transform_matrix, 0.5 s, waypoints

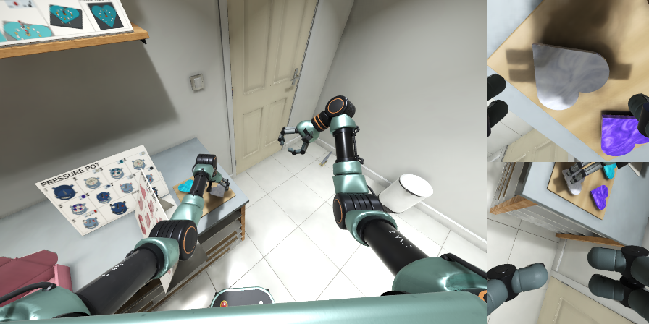R 624 -203 1155, 12 60 -79, 44 68 58, 28, tips 0 -23 130, 12 22 131, -12 23 131. L 621 116 889, 15 -3 -99, 18 98 0, 99, tips 0 59 145, 12 -58 147, -12 -58 147. Base. Head -3 48. Camera 134 -5 1620, 67 -3 -75, -5 -100 0
right matrix: -0.891 0.437 0.124 0.624 0.419 0.684 0.597 -0.203 0.176 0.584 -0.792 1.155; gripper: 0.028; thumb: 0.000 -0.023 0.130; index: 0.012 0.022 0.131; middle: -0.012 0.023 0.131
left matrix: -0.972 0.179 0.155 0.621 0.177 0.984 -0.029 0.116 -0.157 -0.001 -0.988 0.889; gripper: 0.099; thumb: 0.000 0.059 0.145; index: 0.012 -0.058 0.147; middle: -0.012 -0.058 0.147
base: 0.000 0.000 0.000
head: -0.051 0.839

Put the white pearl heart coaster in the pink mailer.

right matrix: -0.890 0.438 0.124 0.624 0.419 0.683 0.598 -0.203 0.177 0.584 -0.792 1.154
left matrix: -0.978 0.145 0.151 0.625 0.144 0.989 -0.021 0.120 -0.152 0.001 -0.988 0.833
